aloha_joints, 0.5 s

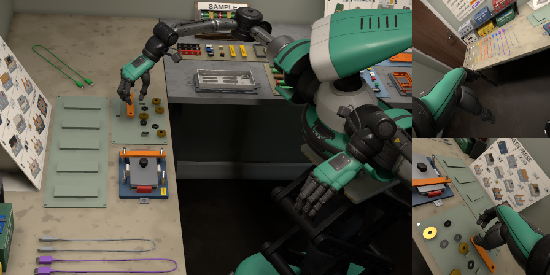R joints 90 94 -70 107 86 -60 10, 512 -443 92, 1 0 -100, 100 8 1, 27, tips 15 26 125, 24 68 126, 6 68 125, -10 40 66, -21 39 60. L joints 117 91 -60 127 95 -95 36, 399 327 258, 0 -1 -100, -100 1 0, 96, tips 15 12 123, 21 -106 124, 4 -106 125, -13 -107 122, -28 -104 102. Torso joints 172. Base. Camera 1270 1199 1247, -43 -69 -58, -88 47 10
[2.036, 1.587, -1.054, 2.210, 1.660, -1.653, 0.631, 1.00, 0.015, 0.012, 0.123, 0.021, -0.106, 0.124, 0.004, -0.106, 0.125, -0.013, -0.107, 0.122, -0.028, -0.104, 0.102, 1.563, 1.632, -1.218, 1.865, 1.509, -1.044, 0.183, 0.29, 0.015, 0.026, 0.125, 0.024, 0.068, 0.126, 0.006, 0.068, 0.125, -0.010, 0.040, 0.066, -0.021, 0.039, 0.060, 0.172, 0.000, 0.000, 0.000]

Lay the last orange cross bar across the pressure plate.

[2.036, 1.587, -1.054, 2.210, 1.660, -1.653, 0.631, 1.00, 0.015, 0.012, 0.123, 0.021, -0.106, 0.124, 0.004, -0.106, 0.125, -0.013, -0.107, 0.122, -0.028, -0.104, 0.102, 1.498, 1.693, -1.245, 1.852, 1.314, -1.017, 0.515, 0.29, 0.015, 0.026, 0.125, 0.024, 0.068, 0.126, 0.006, 0.068, 0.125, -0.010, 0.040, 0.065, -0.021, 0.039, 0.060, 0.172, 0.000, 0.000, 0.000]
